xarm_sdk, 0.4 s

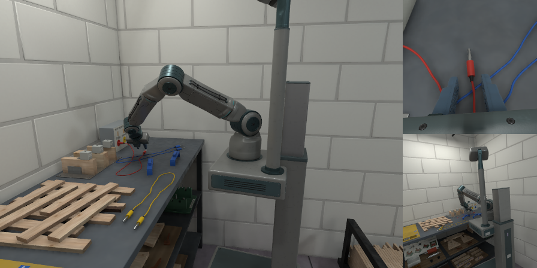R 634 -46 56, 21 -69 -69, -96 -29 0, 32. Base. Camera -122 1143 467, 32 -92 -24, -95 -32 0
arm.set_servo_cartesian([633.9, -46.0, 55.9, -179.8, -46.0, -73.0])
arm.set_gripper_position(244)
base.move(0.0, 0.0, 0.0)

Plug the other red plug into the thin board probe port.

arm.set_servo_cartesian([642.3, -77.6, 27.2, -179.9, -46.0, -71.7])
base.move(0.1, 0.0, 0.0)
